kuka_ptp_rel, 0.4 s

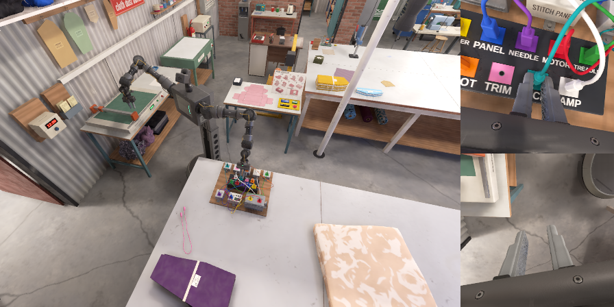R joints -25 132 11 109 -58 29 -94, 437 -501 1173, 1 1 -100, -71 71 0, 27. L joints 72 123 -118 100 -10 -1 96, 173 779 972, 51 30 -81, 50 -86 0, 12. Torso joints 835. Base. Camera 924 1418 2391, -46 -47 -75, -71 70 -1

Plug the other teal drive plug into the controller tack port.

R: PTP_REL {A1 -0.09, A2 0.03, A3 0.04, A4 -0.04, A5 0.04, A6 0.00, A7 0.03}
L: PTP_REL {A1 0.11, A2 0.12, A3 0.07, A4 0.14, A5 -0.35, A6 0.00, A7 -0.04}
L: GRIP(27.1)
